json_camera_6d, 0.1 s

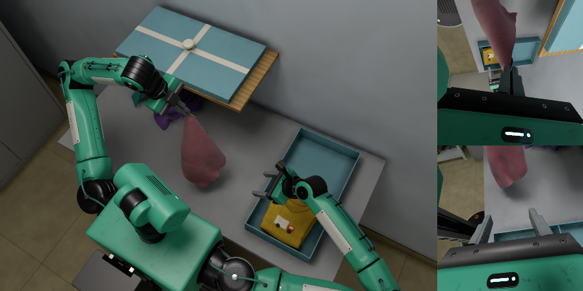R 144 129 1296, -60 0 80, 51 -76 39, 69. L -103 -104 1167, 51 40 76, 54 -84 8, 2. Base. Camera 1452, -8 -50 -86
{"right": {"position": [0.144, 0.129, 1.296], "rotation": [-0.610, -0.647, -0.457, 0.514, -0.763, 0.393], "gripper": 0.069}, "left": {"position": [-0.103, -0.104, 1.167], "rotation": [-0.664, -0.370, 0.649, 0.543, -0.836, 0.078], "gripper": 0.002}, "base": [0.000, 0.000, 0.000]}

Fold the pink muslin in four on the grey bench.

{"right": {"position": [0.144, 0.129, 1.297], "rotation": [-0.610, -0.647, -0.458, 0.514, -0.762, 0.393], "gripper": 0.069}, "left": {"position": [-0.102, -0.104, 1.166], "rotation": [-0.580, -0.485, 0.655, 0.633, -0.774, -0.013], "gripper": 0.000}, "base": [0.000, 0.000, 0.000]}
